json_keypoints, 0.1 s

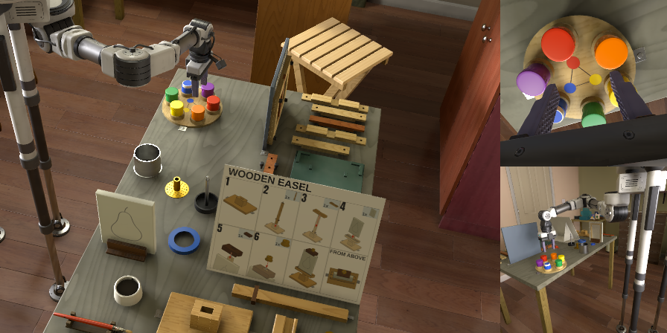R 679 -12 115, 1 0 -100, -53 -85 -1, 61. Base. Camera 397 -1685 1452, 20 68 -71, 98 -20 8
{"arm": {"points": [677.0, -11.7, 234.8, 700.0, 22.5, 115.1, 657.3, -46.3, 114.6]}, "base": [0.0, 0.0, 0.000]}

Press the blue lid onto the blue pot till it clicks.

{"arm": {"points": [647.8, -64.3, 240.8, 673.5, -32.1, 120.8, 623.1, -97.5, 120.8]}, "base": [0.2, 0.1, 0.000]}
